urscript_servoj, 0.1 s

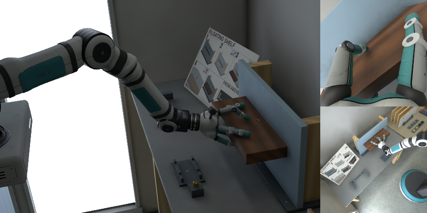R joints -28 78 71 51 -59 155, 826 224 170, 96 -24 -16, -16 3 -99, 53, tips 0 -34 146, 100 -32 140, 20 28 146, -20 28 146, -95 -32 142. Torso joints 899. Base. Camera 364 -1113 1002, 12 88 -46, 98 -18 -9
servoj([-0.4958, 1.3660, 1.2329, 0.8936, -1.0323, 2.7135])
rq_move(170)
set_thumb([0.000, -0.034, 0.146])
set_index([0.100, -0.032, 0.140])
set_middle([0.020, 0.028, 0.146])
set_ring([-0.020, 0.028, 0.146])
set_little([-0.095, -0.032, 0.142])
set_torso([0.899])
set_base([0.000, 0.000, 0.0000])

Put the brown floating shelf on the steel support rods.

servoj([-0.4962, 1.3656, 1.2350, 0.8940, -1.0317, 2.7135])
rq_move(148)
set_thumb([0.000, -0.040, 0.146])
set_index([0.110, -0.036, 0.131])
set_middle([0.025, 0.034, 0.146])
set_ring([-0.025, 0.033, 0.146])
set_little([-0.109, -0.036, 0.132])
set_base([0.000, 0.000, 0.0002])
